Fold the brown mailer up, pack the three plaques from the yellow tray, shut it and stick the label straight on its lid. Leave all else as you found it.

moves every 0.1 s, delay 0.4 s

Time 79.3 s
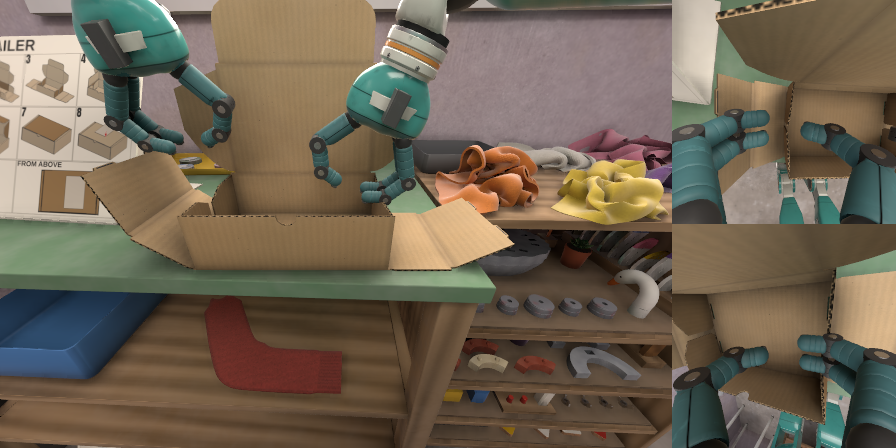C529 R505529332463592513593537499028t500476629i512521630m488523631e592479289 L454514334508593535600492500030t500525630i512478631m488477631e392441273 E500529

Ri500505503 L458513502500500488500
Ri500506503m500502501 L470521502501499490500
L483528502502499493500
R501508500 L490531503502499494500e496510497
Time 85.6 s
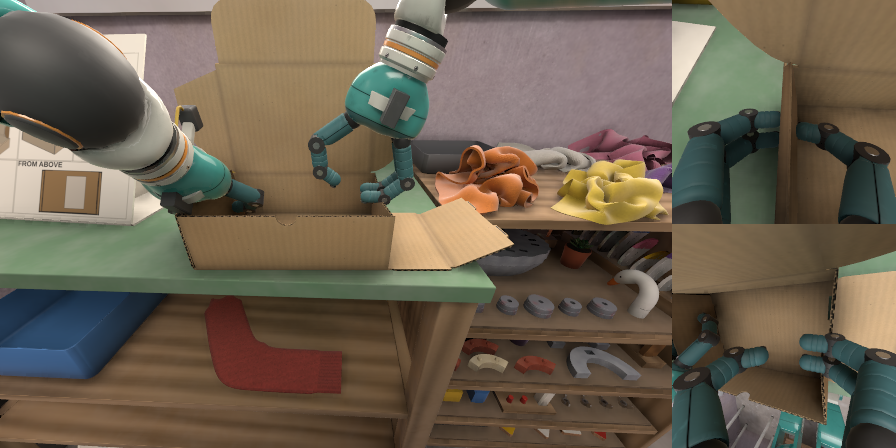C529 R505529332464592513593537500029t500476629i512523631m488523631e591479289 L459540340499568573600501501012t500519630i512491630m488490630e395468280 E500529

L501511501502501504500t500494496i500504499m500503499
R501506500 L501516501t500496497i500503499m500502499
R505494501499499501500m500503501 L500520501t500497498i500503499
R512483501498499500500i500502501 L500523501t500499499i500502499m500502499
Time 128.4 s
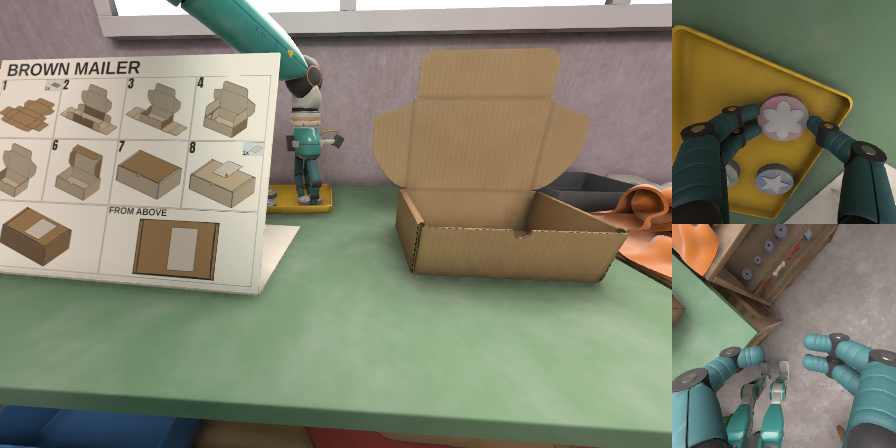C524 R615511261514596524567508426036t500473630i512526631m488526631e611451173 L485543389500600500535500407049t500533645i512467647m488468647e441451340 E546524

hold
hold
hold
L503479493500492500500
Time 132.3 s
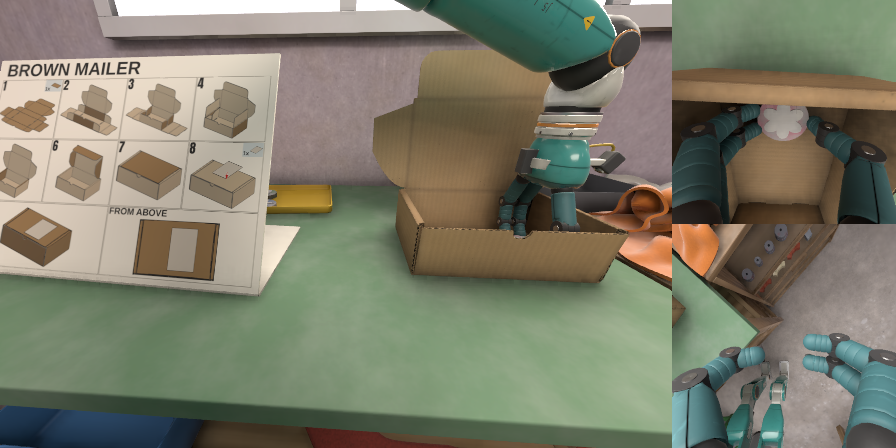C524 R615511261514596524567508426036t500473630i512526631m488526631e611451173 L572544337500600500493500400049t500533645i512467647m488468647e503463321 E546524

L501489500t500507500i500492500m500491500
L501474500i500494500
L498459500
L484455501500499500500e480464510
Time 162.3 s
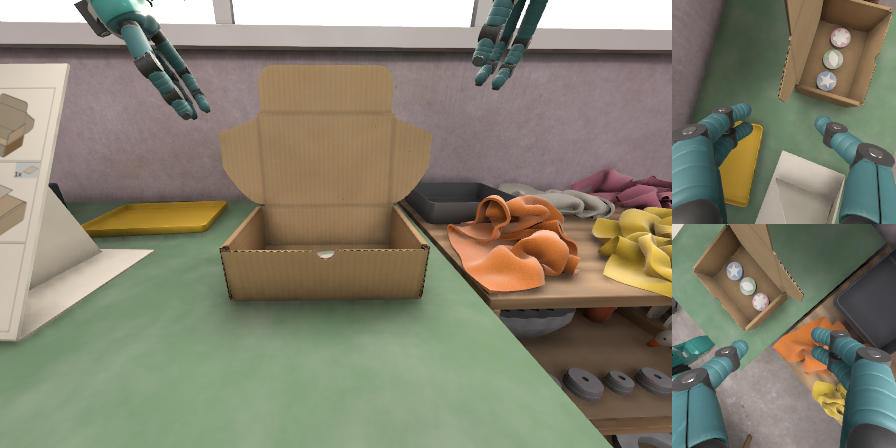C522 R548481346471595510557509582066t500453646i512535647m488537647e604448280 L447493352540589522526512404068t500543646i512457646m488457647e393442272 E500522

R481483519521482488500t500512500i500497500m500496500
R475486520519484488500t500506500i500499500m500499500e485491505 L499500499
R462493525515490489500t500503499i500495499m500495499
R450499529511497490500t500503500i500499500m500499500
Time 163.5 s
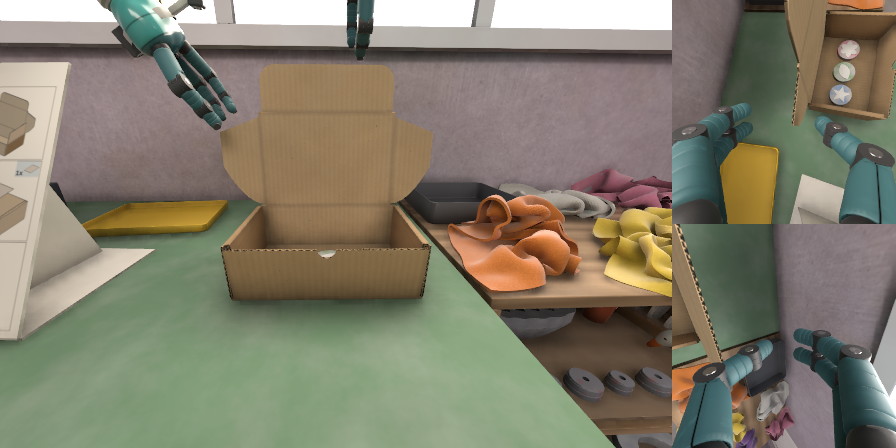C522 R510468374499579561498439579023t500478645i512519646m488518646e565439290 L454496357546584528519521404068t500543646i512457646m488457647e394447275 E500522

R499500500m500501500 L499500500
R499500500 L499500500
hold
hold
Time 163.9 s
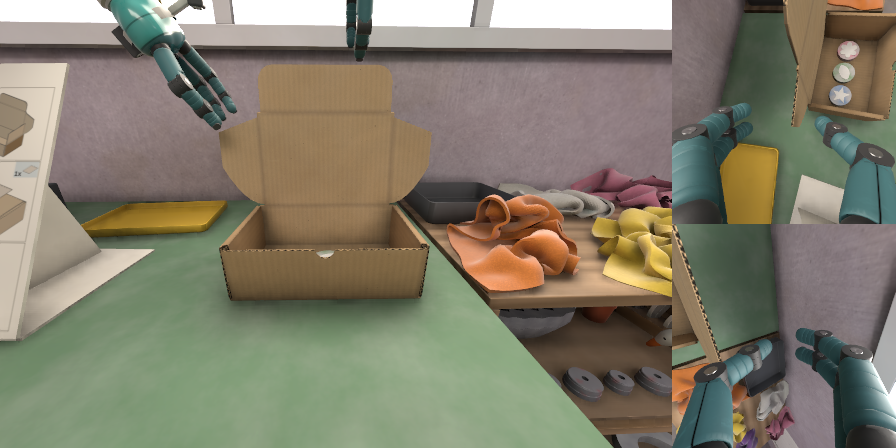C522 R510468375499579562498438579025t500478645i512521647m488520647e565439290 L454496357546584528519521404068t500543646i512457646m488457647e394447275 E500522

hold
R500510497502500500500 Lt500493500i500508500m500507500
R499518492504500500500 Lt500488500i500512500m500512500
R500517483505500500500 Lt500488500i500512500m500512500
R501508474505500500500 Lt500488500i500512500m500512500
R501504469507500500500 L500499500t500489500i500512500m500512500
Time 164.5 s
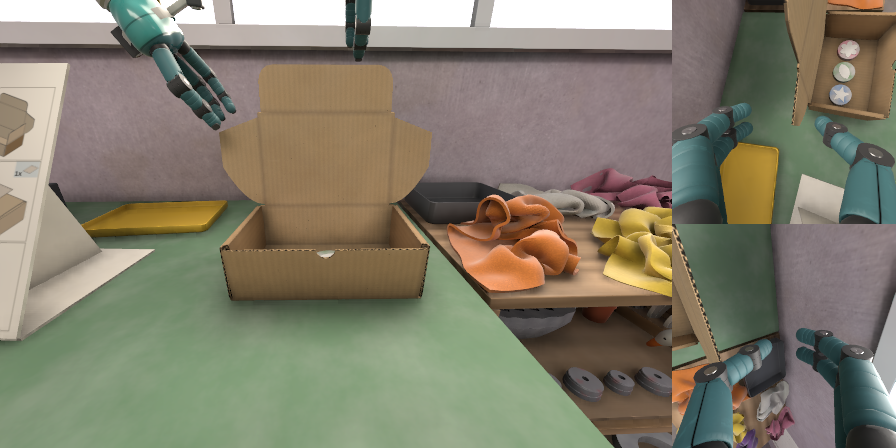C522 R510468374498579562499438579026t500478645i512521647m488521647e566440290 L454496357546584528519521404068t500543646i512458646m488458647e394447275 E500522

R501504468509500500500 Lt500497499i500502499m500503499
R501508470510500500500t500497501 Lt500497500i500502500m500503500
R501513471510500500500 Lt500498500i500501500m500502500
R501519473510500500500t500493502 Lt500493498i500506499m500506499
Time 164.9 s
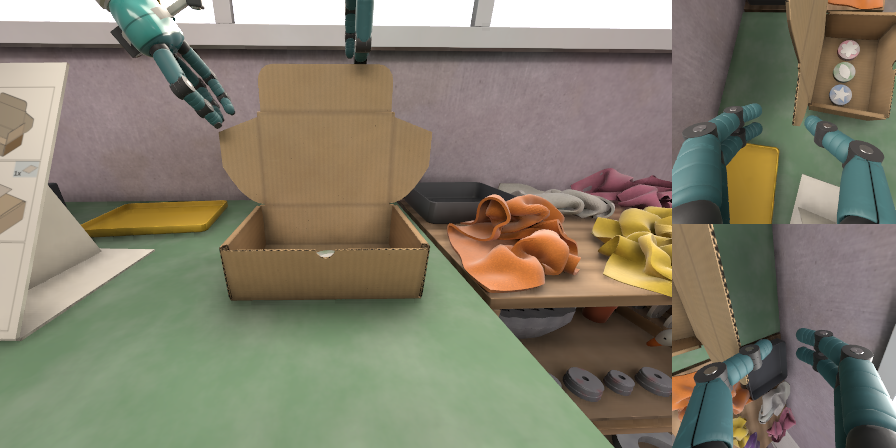C522 R510473368498574567498433574025t500479645i512521647m488521647e573440290 L454496357546584528519521404043t500530646i512470647m488470647e394447275 E500522

R501524476509500500500t500489503 Lt500499500i500500501m500501500
R501531481507501500500t500485504 Lt500496499i500503499m500503499
R501535487507501499500t500482505 Lt500502501i500501500m500500501
R501530493507500499500t500486503 Lt500498500i500502500m500502500
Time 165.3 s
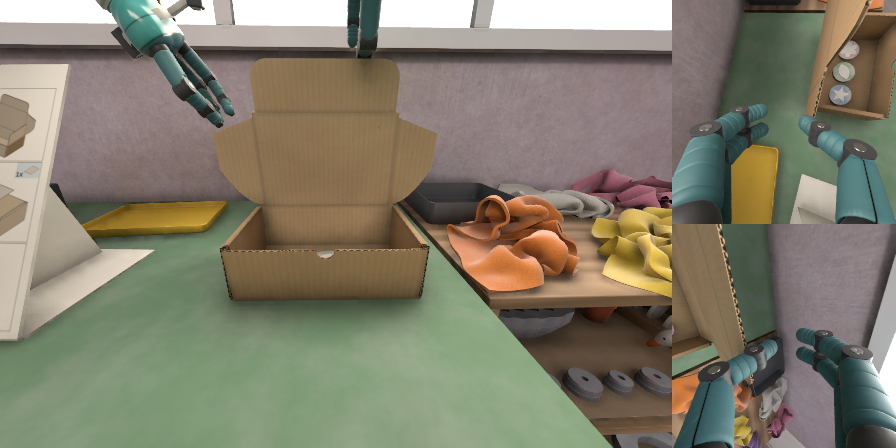C522 R510474353498562579499421562017t500486643i512521647m488521647e583439287 L454496357546584528519521404030t500523645i512476646m488477647e394447275 E500522

R501523498t500491502 Lt500502501m500500501
R506500509493500499500
R512476519483501500500t500494502 Lm500499500
R520470521478500504500t500495501
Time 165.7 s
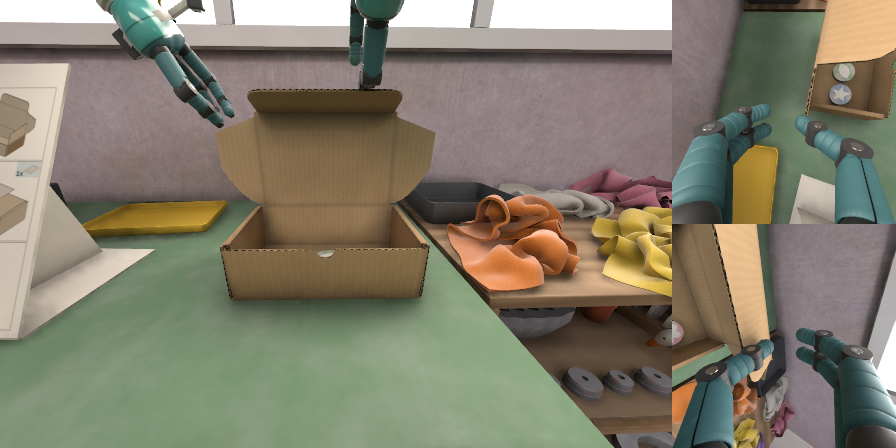C522 R510485345498553585499415553028t500476646i512521647m488521647e585445288 L454496357546584527519521404025t500521645i512479646m488479646e394447275 E500522

R528480516477498508500t500499500
R539494510477496513500t500501500
R546505507478496516500t500504499
R545514507479496518500t500505499
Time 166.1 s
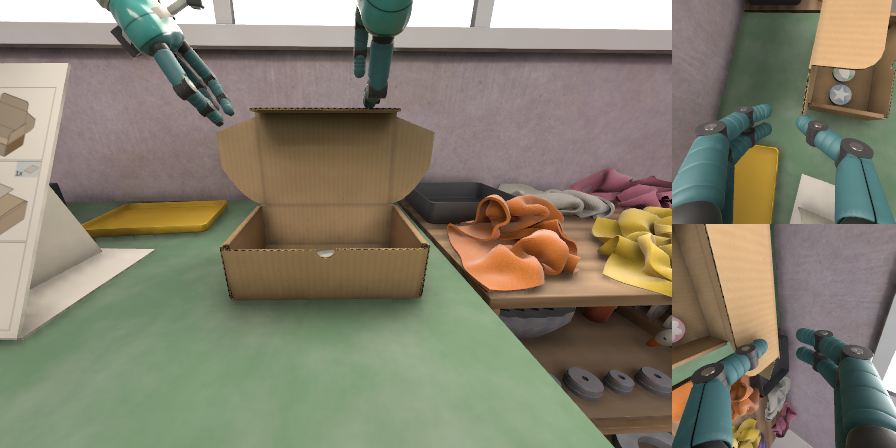C522 R513483348498561580499420561032t500472647i512521647m488521647e586442287 L454495357546584528519521404026t500522645i512479646m488479647e394447275 E500522

R538520509479496520500t500505499
R522531514481497521500t500504499
R508538518483497520500
R501527512490498513500
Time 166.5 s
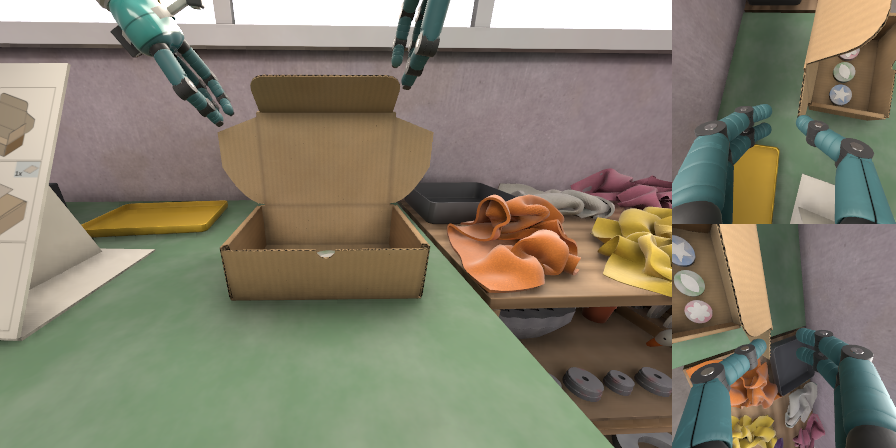C522 R530481353480583551508449586031t500473647i512521647m488521647e603446280 L454495357546584528519521404026t500522646i512479646m488479647e394447275 E500522

R500509504
hold
hold
hold
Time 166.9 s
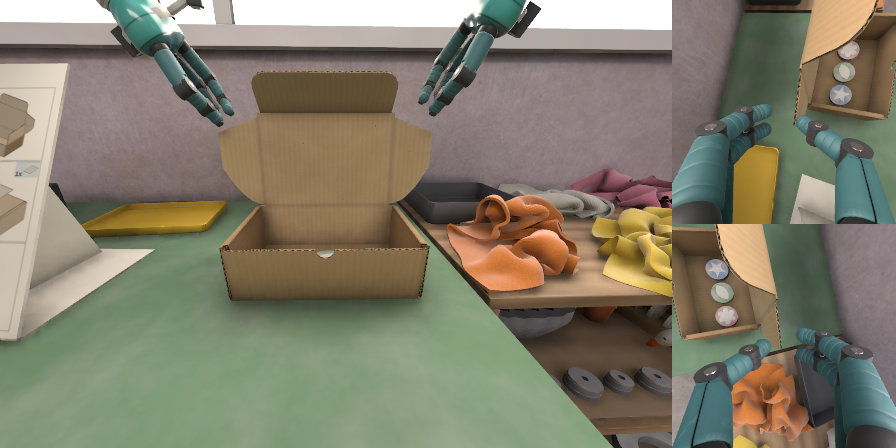C522 R538494359454584527515477596026t500478646i512521647m488521647e605458281 L454495357546584528519521404026t500522646i512479646m488479647e394447275 E500522

hold
R500501501
L501501500
hold
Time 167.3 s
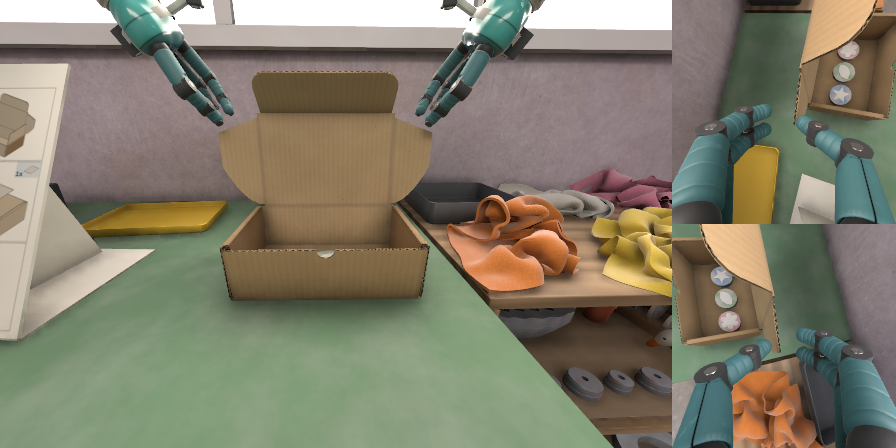C522 R538494359452583527515477596026t500478646i512521647m488521647e605458281 L454495357546584528519521404026t500522646i512479646m488479647e394447275 E500522

R501501500499500500500
hold
R500500500
R498504499t500502500i500499500m500499500 L502504499t500498500i500501500m500501500
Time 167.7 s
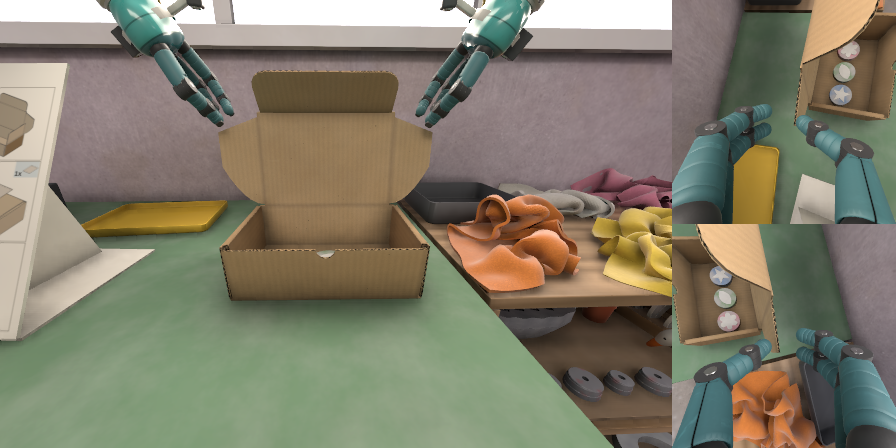C522 R538495359452584527515477596026t500478646i512521647m488521647e605458281 L454496357546584528519521404026t500522646i512479646m488479647e394447275 E500522

R495511498t500506498i500496499m500495499 L505512497501500500500t500495498i500503499m500504499
R493518497501500500500t500502500i500499500m500498500 L507518495t500498500i500501500m500501500
R492520497t500506498i500495499m500495499 L507520494501500500500t500495499i500504499m500504499
R494515498t500501500i500499500m500499500 L506515495501500500500t500501500i500500501m500501500
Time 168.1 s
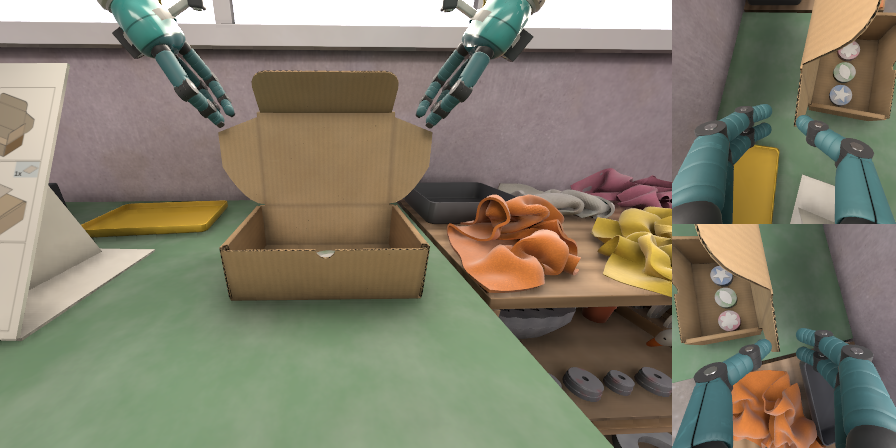C522 R538495359452584526515478596026t500478646i512521647m488521647e605459281 L454496357546584528519521404026t500522646i512479646m488479647e394447275 E500522

Rt500505499i500496499m500496499 L503507497501500500500t500496499i500503499m500504499
Rt500497502i500501501m500501501 Lt500502501i500500501m500500501
hold
Rt500497501
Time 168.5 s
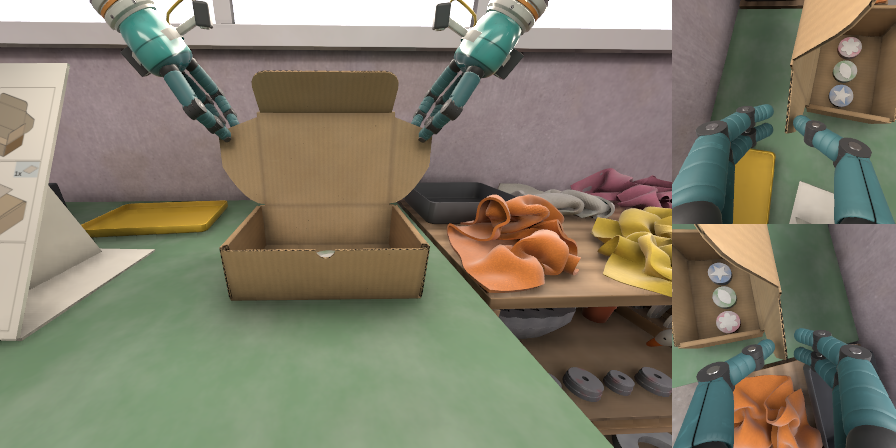C522 R535502358452584527515477596017t500483644i512518646m488517646e606462281 L457503355546584529519522404019t500518645i512482646m488482646e393449275 E500522

Rt500499500m500501500
hold
L500499500
R500500499
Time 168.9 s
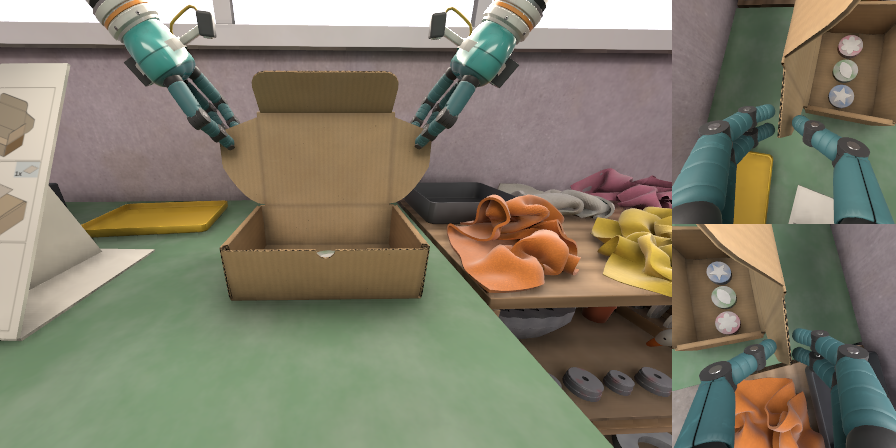C522 R535503358452583527515477596019t500481646i512518647m488517647e606462281 L458504355546584529519523405020t500519645i512482647m488482647e392449274 E500522

hold
hold
hold
R500500500500501500500t500505500i500494500m500495500 L500500499500499500500t500495500i500506500m500506500
R500500499
